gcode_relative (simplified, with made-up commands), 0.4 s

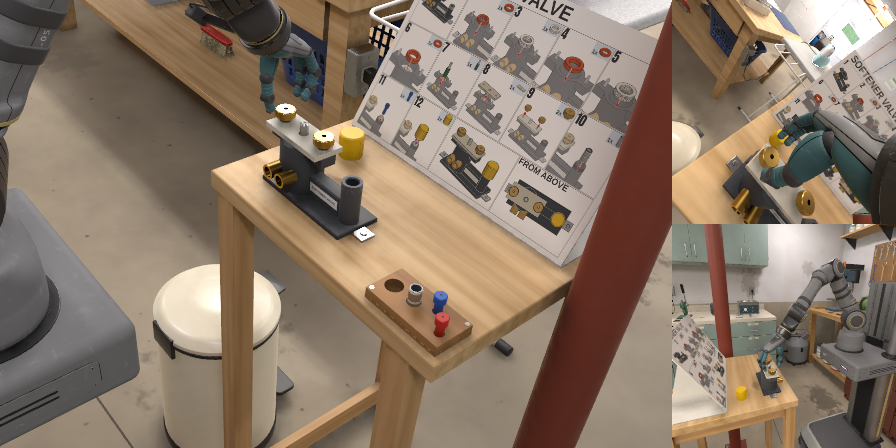R 527 130 122, 0 0 -100, 99 13 0, 45, tips 13 11 104, 20 69 105, 5 69 105. Base. Camera -52 -610 644, 54 57 -62, 77 -64 7

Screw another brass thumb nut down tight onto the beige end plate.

G91 G1 X-0.7 Y-0.6 Z-8.3 A0.0 B0.6 C15.1 S38.7
M100 (thumb) 0.0 1.9 0.0
M100 (index) 0.0 -1.1 -0.1
M100 (middle) 0.0 -2.3 0.1
